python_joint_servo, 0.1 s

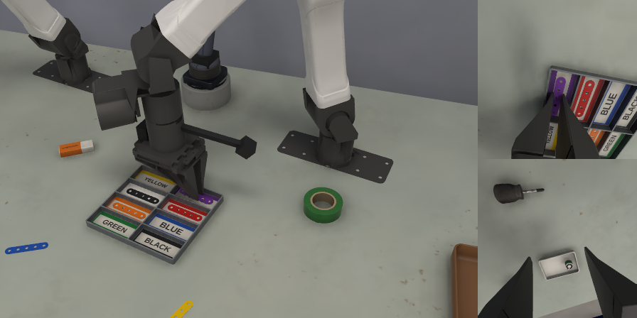R joints -1 27 70 85 87 0, 399 -296 127, -4 5 -100, 2 100 5, 75. L joints 46 9 119 52 90 -45, 262 136 16, 0 1 -100, 100 -2 0, 12. Camera 770 496 627, -66 -36 -66, -47 88 -2
right.servo_j([-0.014, 0.476, 1.217, 1.485, 1.518, 0.004])
right.gripper.move(0.075)
left.servo_j([0.804, 0.164, 2.080, 0.907, 1.574, -0.787])
left.gripper.move(0.012)

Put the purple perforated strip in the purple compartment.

left.servo_j([0.804, 0.166, 2.082, 0.900, 1.574, -0.786])
left.gripper.move(0.008)
